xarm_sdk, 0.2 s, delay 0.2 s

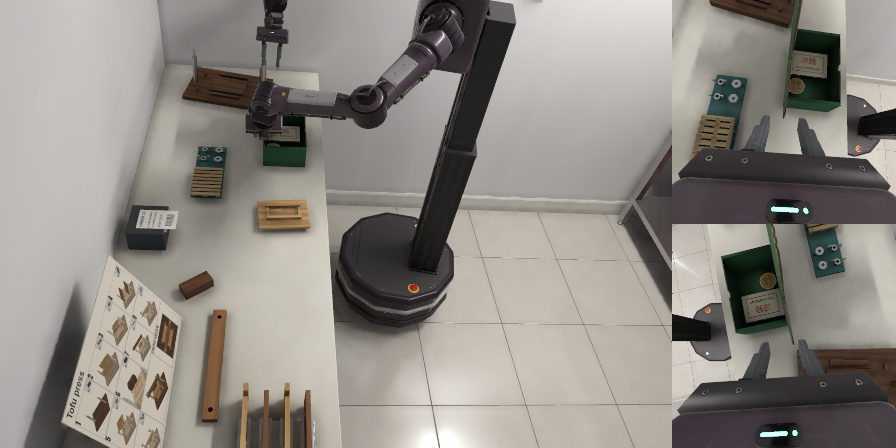R 616 -103 1040, -4 42 -90, 100 6 -1, 40. L 559 270 1009, 13 -56 -82, -97 -23 0, 40. Base. Camera 243 1749 2180, 2 -70 -72, -99 -13 10
right.set_servo_cartesian([616.3, -103.0, 1039.8, -179.4, -25.2, 93.4])
right.set_gripper_position(312)
left.set_servo_cartesian([558.7, 269.8, 1008.6, 179.8, -35.0, -76.8])
left.set_gripper_position(306)
base.move(0.0, 0.0, 0.0)

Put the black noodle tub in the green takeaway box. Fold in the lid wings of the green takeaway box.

right.set_servo_cartesian([630.5, -94.7, 1037.5, -179.9, -25.2, 98.7])
left.set_servo_cartesian([558.5, 270.4, 1008.6, 179.8, -35.0, -76.8])
base.move(-0.1, 0.1, 0.0)
